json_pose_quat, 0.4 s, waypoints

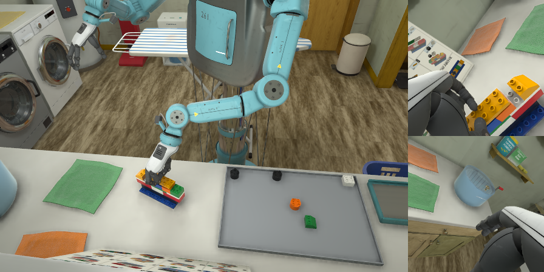R 476 -308 282, 0 0 -100, 100 0 0, 96, tips 15 -12 123, 21 106 124, 4 106 125. L 554 194 79, 0 0 -100, -97 -24 0, 8, tips 18 -30 107, 18 -61 109, 7 -45 63. Base. Camera 823 729 794, -48 -56 -68, -73 68 -5
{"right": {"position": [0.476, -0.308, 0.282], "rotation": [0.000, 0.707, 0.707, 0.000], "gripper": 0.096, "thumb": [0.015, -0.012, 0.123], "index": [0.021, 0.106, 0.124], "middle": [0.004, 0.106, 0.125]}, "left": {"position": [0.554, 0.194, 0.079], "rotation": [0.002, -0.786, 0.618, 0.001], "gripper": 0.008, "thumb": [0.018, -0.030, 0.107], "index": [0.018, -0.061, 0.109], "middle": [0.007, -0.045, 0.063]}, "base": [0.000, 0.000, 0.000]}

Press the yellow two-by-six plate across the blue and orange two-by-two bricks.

{"left": {"position": [0.555, 0.196, 0.074], "rotation": [0.002, -0.786, 0.618, 0.000], "gripper": 0.000, "thumb": [0.018, -0.041, 0.102], "index": [0.020, -0.050, 0.102]}}
